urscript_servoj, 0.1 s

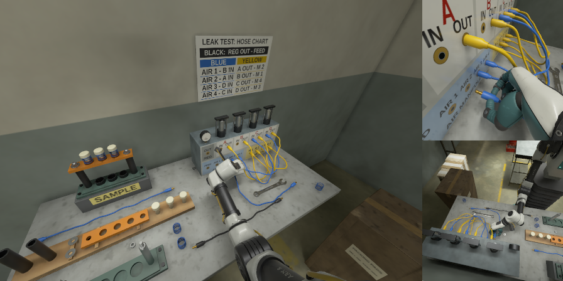R joints 28 6 71 -33 -64 96, 619 -370 883, 52 4 -85, 16 -99 5, 2, tips 20 33 107, 18 56 110, 7 45 63, -10 43 55, -22 42 51. Torso joints 379. Base. Head -22 33. Camera 84 -37 1500, 76 -31 -56, -38 -93 1
servoj([0.4838, 0.0972, 1.2398, -0.5678, -1.1175, 1.6671])
rq_move(249)
set_thumb([0.020, 0.033, 0.107])
set_index([0.018, 0.056, 0.110])
set_middle([0.007, 0.045, 0.063])
set_ring([-0.010, 0.043, 0.055])
set_little([-0.022, 0.042, 0.051])
set_torso([0.379])
set_base([0.000, 0.000, 0.0000])
set_head([-0.3847, 0.5779])

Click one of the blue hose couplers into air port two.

servoj([0.5126, 0.0994, 1.1792, -0.5733, -1.0882, 1.6829])
rq_move(255)
set_thumb([0.021, 0.058, 0.089])
set_index([0.026, 0.026, 0.085])
set_ring([-0.010, 0.044, 0.055])
set_little([-0.021, 0.041, 0.051])
set_base([0.000, 0.000, -0.0002])
